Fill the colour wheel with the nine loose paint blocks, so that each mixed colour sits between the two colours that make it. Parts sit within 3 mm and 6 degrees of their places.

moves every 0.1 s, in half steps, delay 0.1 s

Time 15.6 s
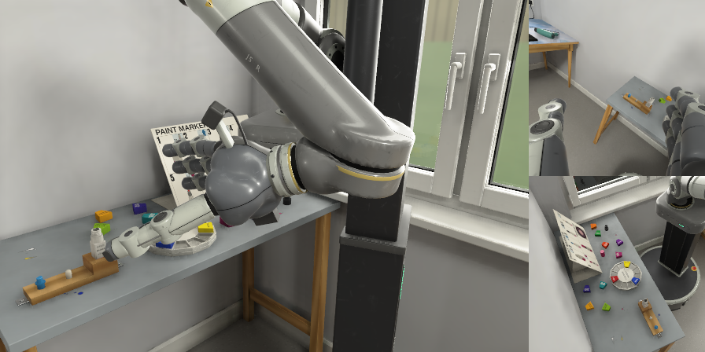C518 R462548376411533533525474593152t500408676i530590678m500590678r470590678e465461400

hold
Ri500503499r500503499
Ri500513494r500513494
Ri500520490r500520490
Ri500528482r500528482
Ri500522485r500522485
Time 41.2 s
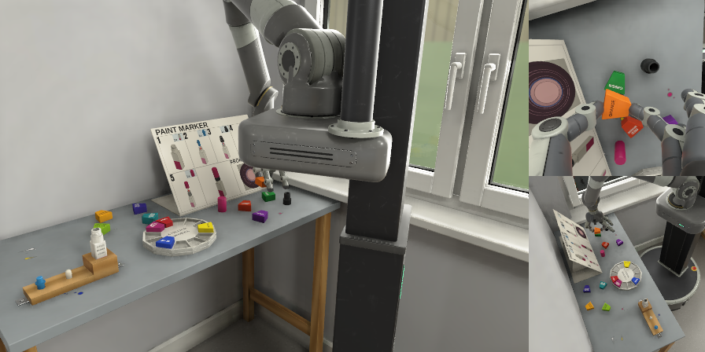C518 R497610586500600503544502410037t500468675i530602673m500529678r470607671e479458536

R425494422503524506500
R426496425501524505500r500496502
R424496424498524503500r500495503
R422500423495524501500
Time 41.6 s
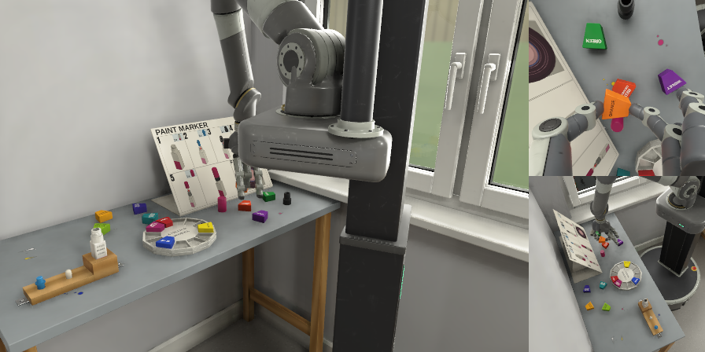C518 R480608569497600506526507404037t500468675i530598675m500529678r470603673e474450526

R424502424491524499500
R426504425488524500500
R425506426487524499500
R428510428488522497500
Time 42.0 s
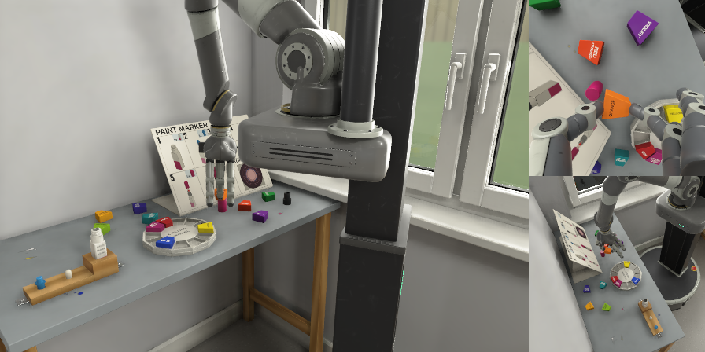C518 R463609552497600500507500400037t500468675i530598676m500529678r470599675e461449513

R431512432489520496500e455514451
R440516440490520497500
R449518452492516498500
R463522465496510500500
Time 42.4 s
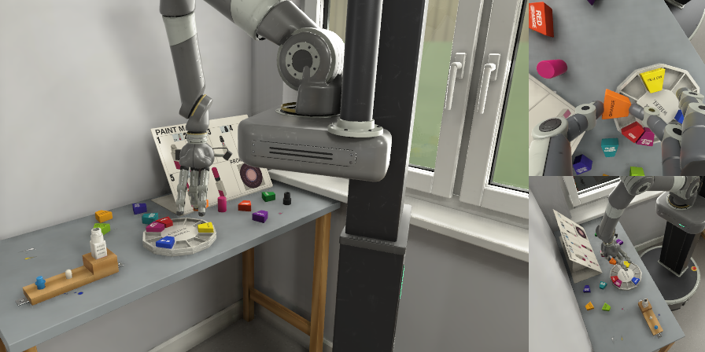C518 R447613536499600492490492401037t500468675i530598676m500529678r470599675e449454500

R476522474497508501500
R488514489
hold
hold
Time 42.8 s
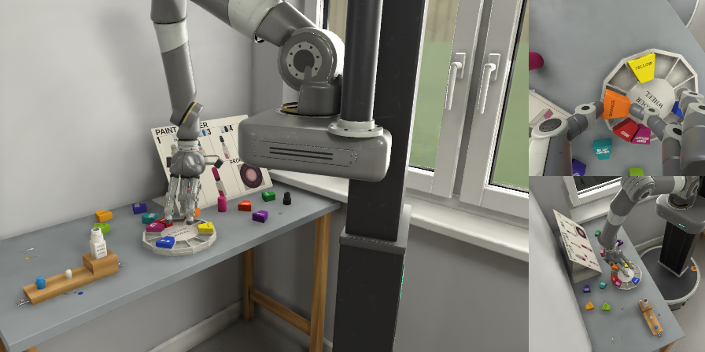C518 R444616533499600491486491401037t500468675i530598676m500529678r470599675e447456499

hold
R501502498
R501506498
R501510498
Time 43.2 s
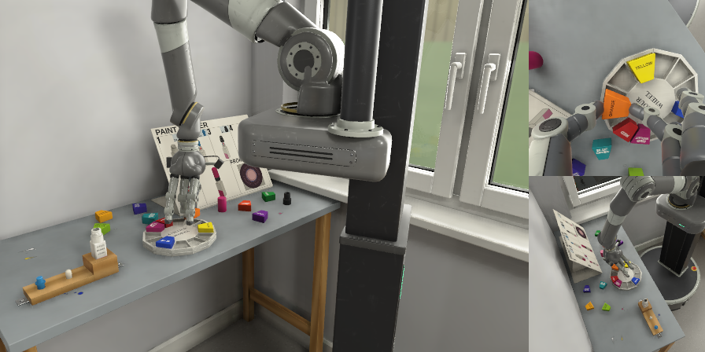C518 R444616533499600491486491401037t500468675i530598676m500529678r470599675e447457500

R500510500500502500500
R502510501
R502512501
R500512500
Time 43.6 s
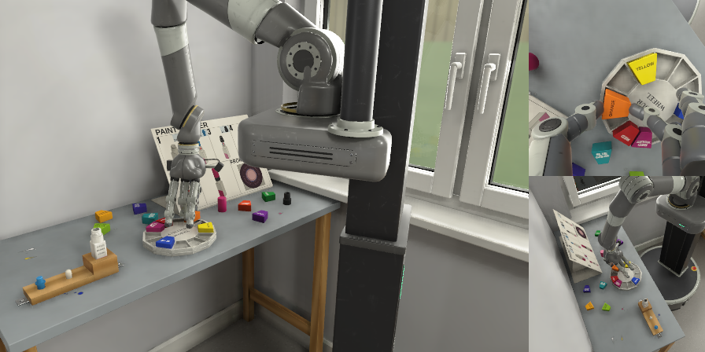C518 R444619532499600491486491401037t500468675i530598676m500529678r470599675e446459501

R499510502
R500510500502500501500
R500510500
R500510500
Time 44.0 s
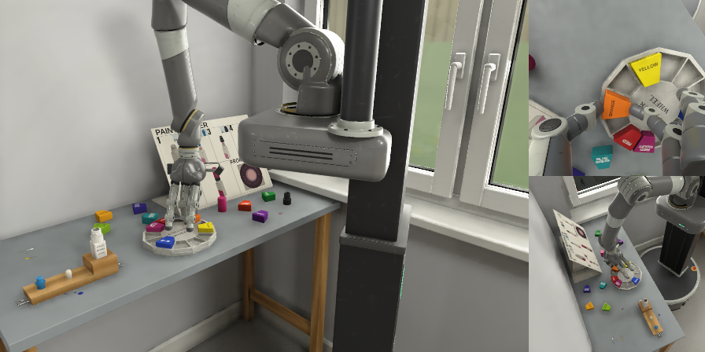C518 R444621533499600491486491401037t500468675i530598676m500529678r470599675e446460503

R500506500
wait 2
Rt500507498m500488497
Rt500503499m500495499
Rt500499500m500501500
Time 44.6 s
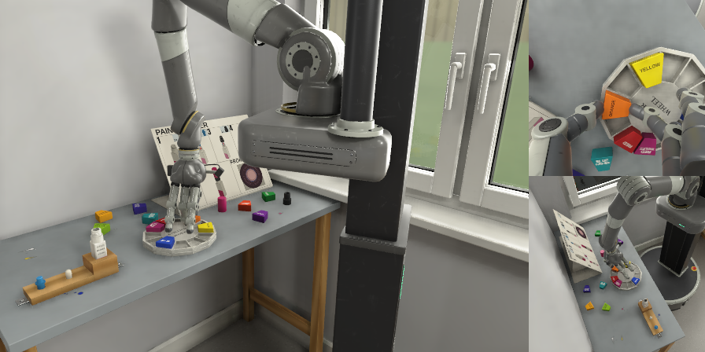C518 R444622533499600492486492401038t500468675i530598676m500529678r470599675e446461503

Rt500498500m500502500
Rt500497500m500503500
Rt500496500m500503500
Rt500496500
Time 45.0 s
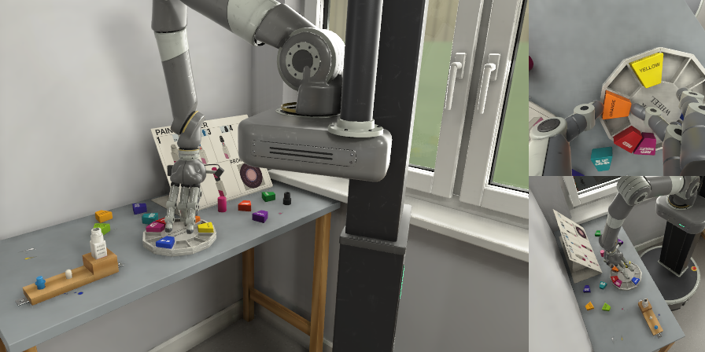C518 R444622533499600492486492401043t500466675i530598676m500532678r470599675e446461503

Rt500496500
R500498500t500495500i500503498m500503500r500503498
R495480501t500494501i500514491m500505500r500514492
R486458504502502501500t500496501i500520487m500505500r500519487
R456458509506510506500i500519487r500518487
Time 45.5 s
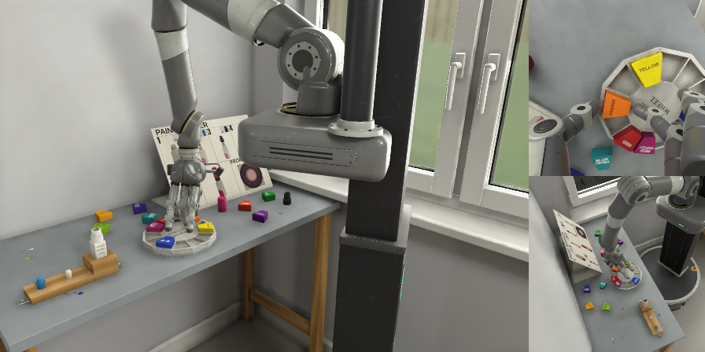C518 R443621533498600491485491401051t500461675i530601674m500536678r470603673e446460502

R423470513512518511500t500499500i500514490
R402484517516520516500i500509493r500509493
R396490521517522519500r500508493
R395492522512522519500i500502498r500509492
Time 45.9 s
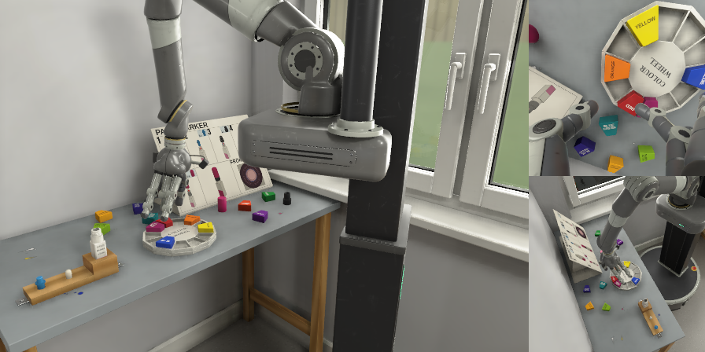C518 R428613536490599500475497403057t500459676i530622659m500539678r470617664e446455496

R393494521510520515500r500505496
R396498521506520510500r500505496
R398500520501520505500i500503497r500504496
R399502523497520501500r500502498e452566447
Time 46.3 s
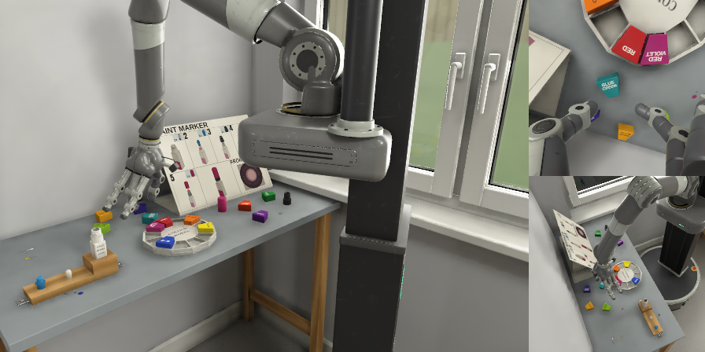C518 R402612541480598510457500410057t500459676i530622660m500539678r470623658e439462487

R399504523494520499500r500502498e454578452
R407506520493518496500
R420506518495514497500
R438508515497512501500
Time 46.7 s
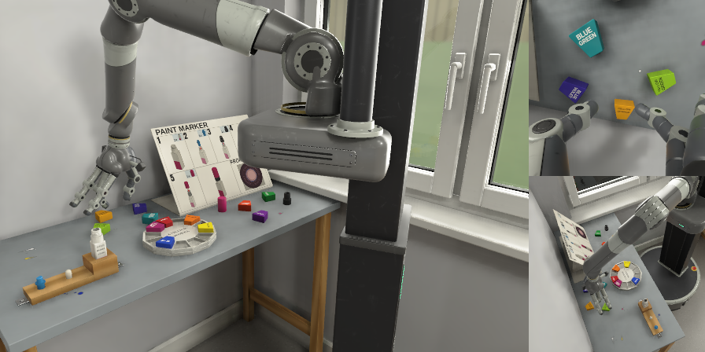C518 R381613546484598508445498416057t500459676i530622659m500539678r470622659e431479481

R455512511499510502500r500503497
R474510506
R490504501
hold
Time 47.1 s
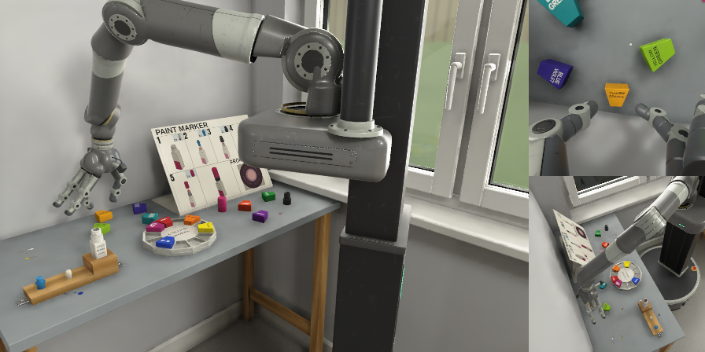C518 R372615547485599507440497420057t500459676i530622659m500539678r470622659e429485481

hold
R497514501t500502500i500503497m500498500r500502498
R496530502i500502498m500497500
R499536502t500506499i500500499m500492498r500500499
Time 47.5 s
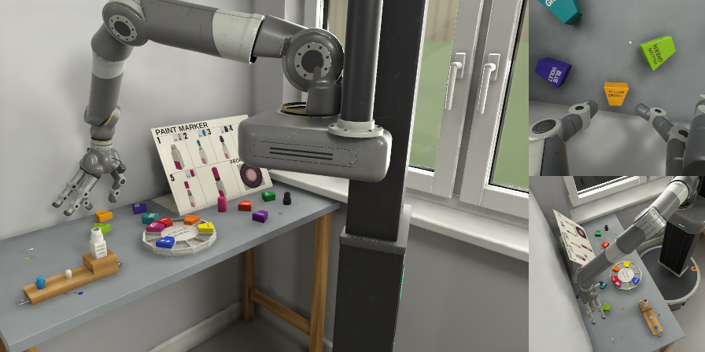C518 R372616547484598508441497420057t500459676i530622659m500539678r470622659e429485481

R500534500t500501500i500503497m500498500r500503497
R498528499t500505499i500502498m500493499r500502498
R500520500t500503500i500506495m500499501r500506495
R500510500t500504500m500496500
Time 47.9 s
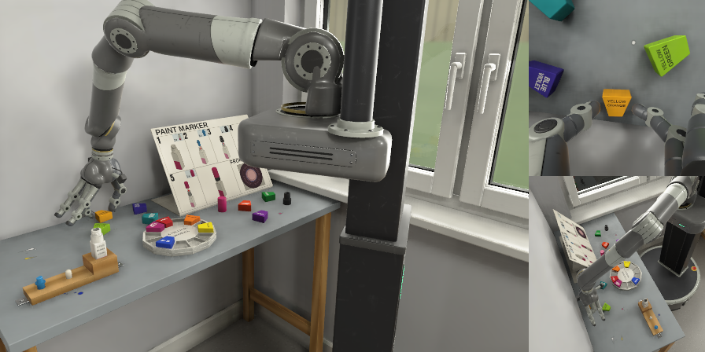C518 R371624548484598507441496420047t500463675i530619662m500533677r470619662e428492483

Rt500504501m500497501
Rt500504500m500496500
Rt500504500m500496500
Rt500505500m500495500
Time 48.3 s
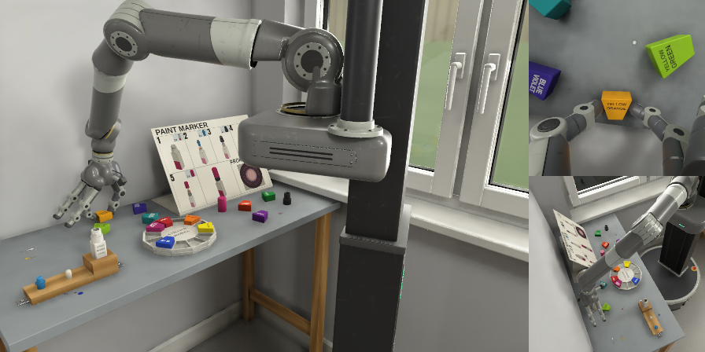C518 R371625548484598508441496420040t500466676i530624658m500530678r470624658e428492483

Rt500505500
Rt500505500m500496500
Rt500501500m500498500
Rt500503499i500498501m500493498r500498501
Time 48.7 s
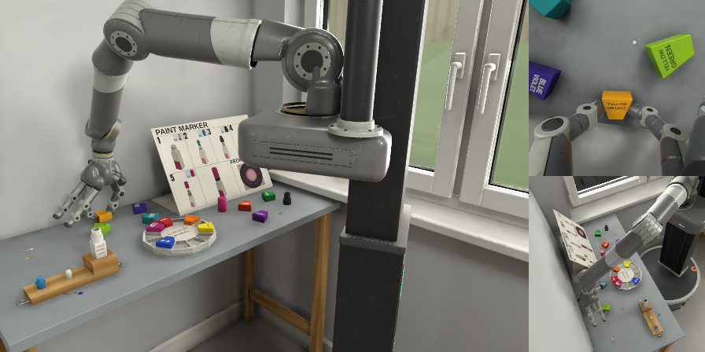C518 R371625548484598508441496420033t500471676i530624658m500526678r470624657e428492483

Rt500506498i500494505m500489496r500494505
Ri500490508m500489496r500490508
R502496501t500508498i500492506m500488497r500492506
R503476499500496500500i500494504r500494504
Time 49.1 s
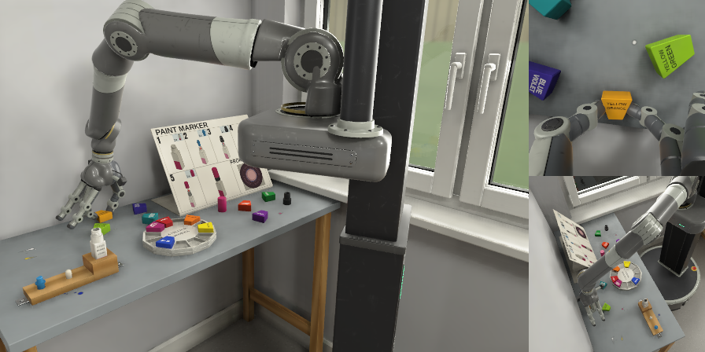C518 R371625548484598508441496420031t500471676i530614666m500525677r470614666e428492483

R504458498500490500500i500498502r500498502
R512464495503470499500t500508498m500487496
R522480494506448501500t500509497i500502499r500502499
R526492492508438502500t500510497m500485495e515458525
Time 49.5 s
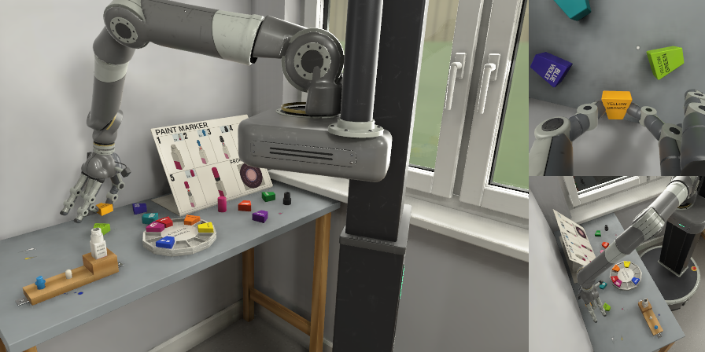C518 R374618547482598506461499408030t500471676i530609670m500525678r470609670e430484484

R527496490509434501500i500499501r500499501
R528498491505432499500
R527502493502432497500
R525504493499434495500
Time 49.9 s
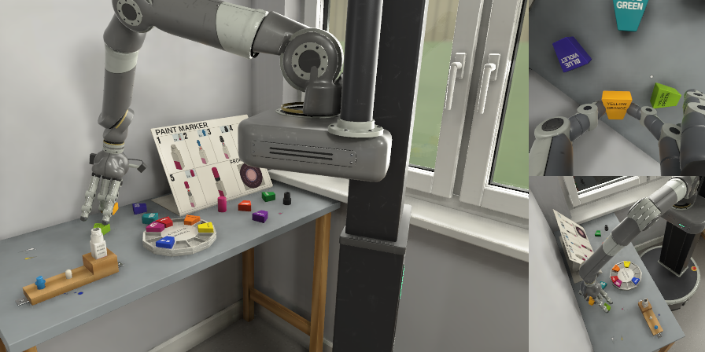C518 R380618545481598501511503401030t500471676i530607671m500525678r470607671e434477490

R523506492494438494500
R519508495492448493500
R516512496491456495500
R512516495494464499500
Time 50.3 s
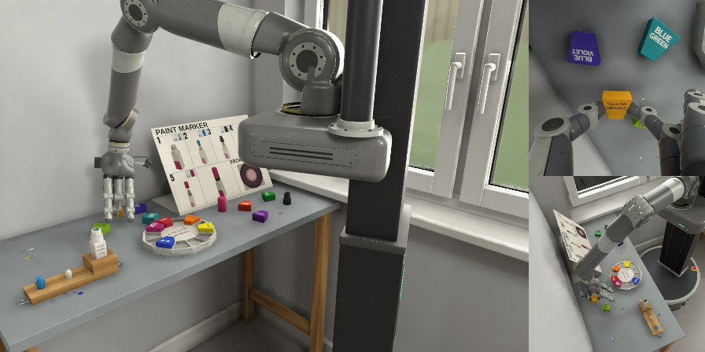C518 R385620543487599489551497414030t500471676i530607671m500525678r470607671e435480497

R511518497497474501500
R506518497
R503516499500498500500
R499512502
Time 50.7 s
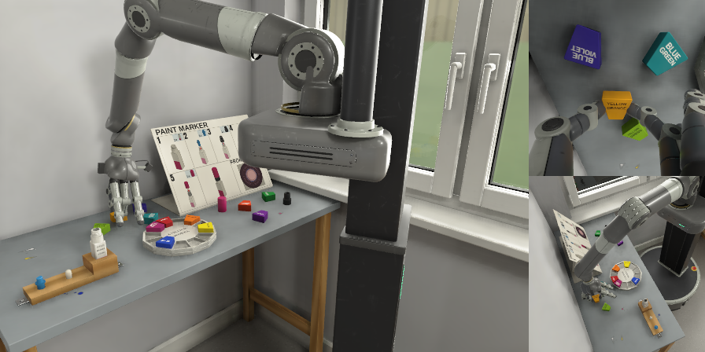C518 R386624542488598487561497421030t500471676i530607671m500525678r470607671e435483499

R499508502
R500504500
hold
hold
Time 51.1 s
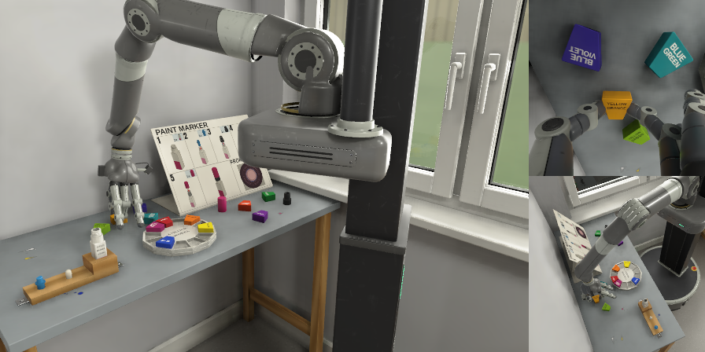C518 R386625543488598487561497421030t500471676i530607671m500525678r470607671e435484499

Rt500507498m500489496
R500500500t500502499m500496499
Rt500499500m500501500
Rt500498500m500502500
Rt500497500m500503500
Rt500496500m500504500
Rt500492500i500508494m500508500r500508494
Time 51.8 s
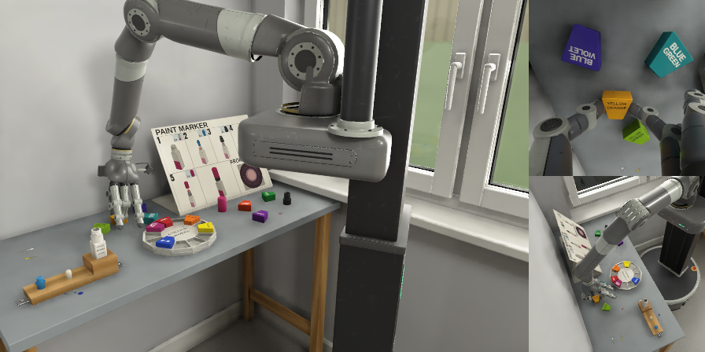C518 R386625543488598487561497421037t500468676i530607671m500528678r470607671e435484499

Rt500494500
Rt500496500i500509494r500509494
Ri500510492r500510492
R500496500t500497500i500509492m500504500r500509492
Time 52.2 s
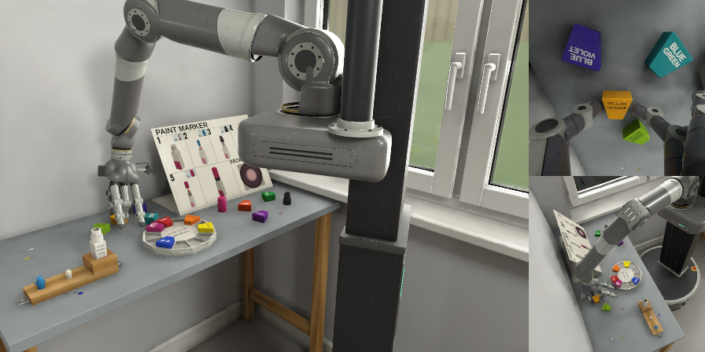C518 R386625543488598487561497421049t500463676i530618663m500535678r470618663e435484499

R500476500500502500500t500496500i500505496m500505500r500505496
R500456500500510500500i500505496m500504500r500505496
R501456498503532502500
R502470497506552506500i500504496r500504496
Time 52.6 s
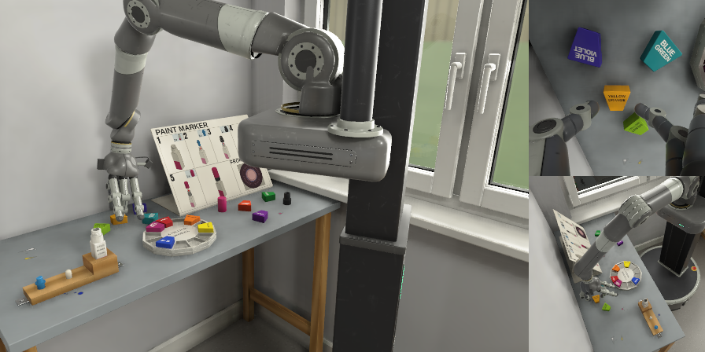C518 R386619543487598488555497417056t500460676i530622660m500539678r470622660e436479498

R502482497507562508500e506458473
R502488497506566510500e507464476
R501492498503568511500
R501494498498568511500
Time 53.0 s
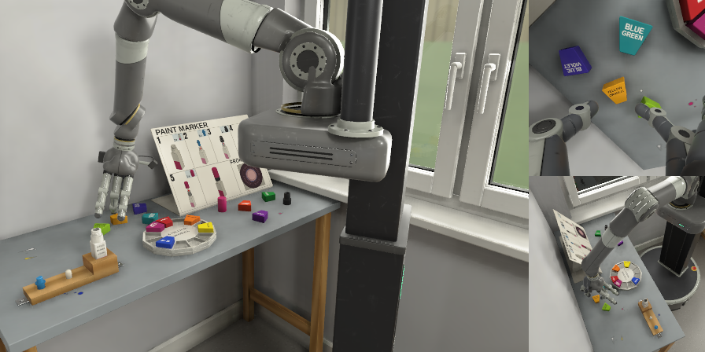C518 R386615542476597503503503400057t500459676i530624657m500539678r470624657e437469491

R501496498493566508500
R501498498488564505500
R498498499484562500500
R498498499482560499500
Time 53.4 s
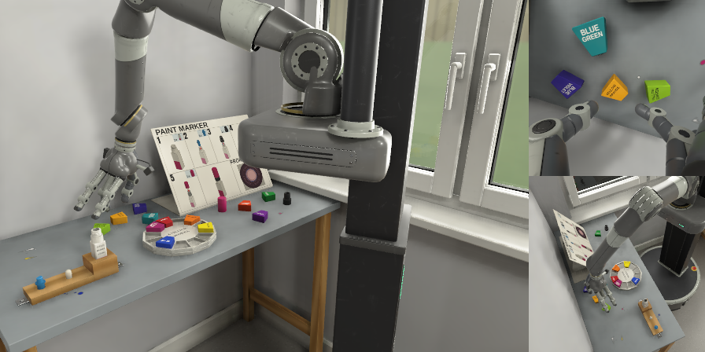C518 R386614542475596507459496409057t500459676i530624657m500539678r470624657e436468488

R500500500485552498500
R500502500488544497500
R500504500489536498500
R500506500493528500500
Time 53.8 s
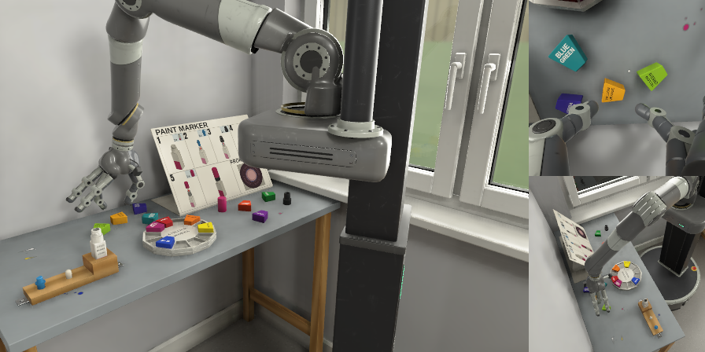C518 R386614542478598505426487434057t500459676i530624657m500539678r470624657e434472483

R502504501497516501500
hold
hold
hold
R499514502t500501500m500497500
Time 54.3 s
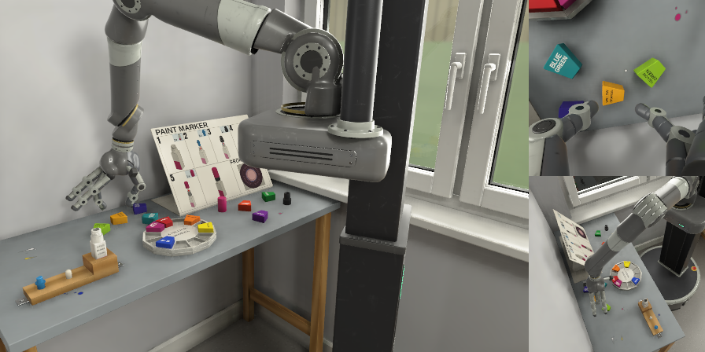C518 R386615542478598505421486440057t500459676i530624657m500539678r470624657e434472483

R499530502t500505500i500497503m500493499r500497503
R500538500t500501500i500501500m500498500r500501500
R500536500t500505500i500498502m500494499r500498502
R500528500t500501500i500501499m500500501r500501499
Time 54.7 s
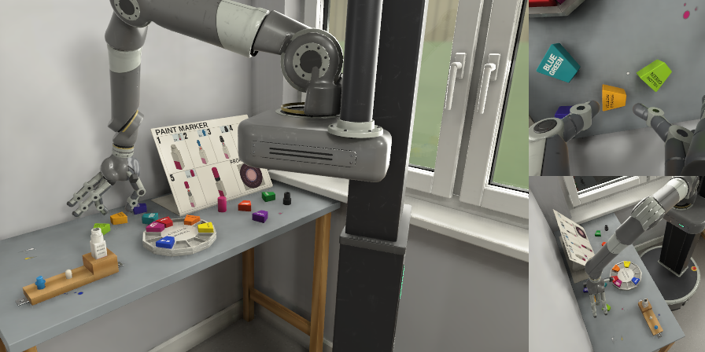C518 R386620542479598505422486440050t500461676i530624658m500535678r470624658e433476485

R500518500t500503499i500499500m500495499r500499500
R500508500t500503500i500503497m500498500r500503497
R500502500t500505500m500495500
hold
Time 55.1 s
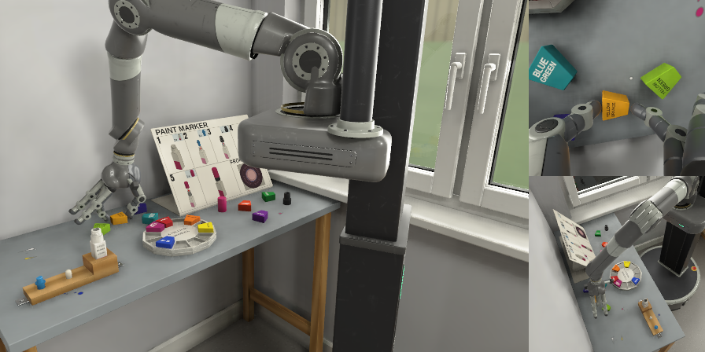C518 R386625542479598505422486439045t500464675i530620661m500532678r470620661e432479486

Rt500504500m500496500
Rt500500501m500499500
Rt500503499i500503497m500494498r500503497
Rt500507498i500499501m500489497r500499501
R502496501t500510497i500495504m500485496r500495504
